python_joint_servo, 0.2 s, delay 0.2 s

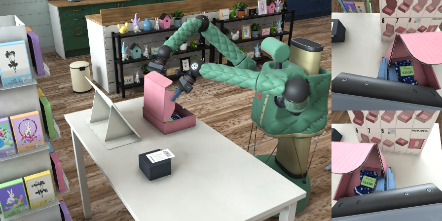R joints 139 24 -129 92 -62 39 22, 898 -16 206, 55 34 -76, 55 -83 2, 2. L joints 135 48 -117 107 -92 65 52, 832 248 206, 65 -5 -76, -10 -99 -2, 2. Torso joints 330. Base. Camera 1308 1930 954, -23 -88 -42, -97 26 -2
right.servo_j([2.429, 0.417, -2.258, 1.607, -1.080, 0.689, 0.389])
right.gripper.move(0.002)
left.servo_j([2.364, 0.845, -2.035, 1.859, -1.614, 1.129, 0.915])
left.gripper.move(0.002)
torso.move(0.330)
base.move(0.000, 0.000, 0.000)

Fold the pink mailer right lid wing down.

right.servo_j([2.523, 0.359, -2.341, 1.784, -1.605, 0.638, 1.215])
right.gripper.move(0.000)
left.servo_j([2.408, 0.772, -2.104, 1.984, -1.894, 1.240, 1.454])
left.gripper.move(0.000)
